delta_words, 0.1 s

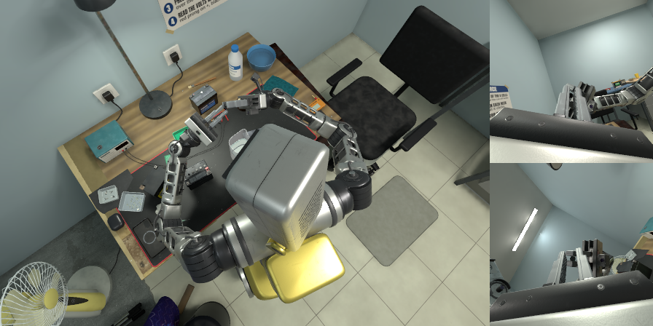R -56 692 461, -84 -38 -39, -53 71 47, 19. L -74 692 437, 76 -45 47, 65 50 -57, 9. Base. Camera 1019, 0 94 34, 100 0 0

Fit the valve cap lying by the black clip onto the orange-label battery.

R left 1 near 1 close 3 L right 0 close 3 B500500500
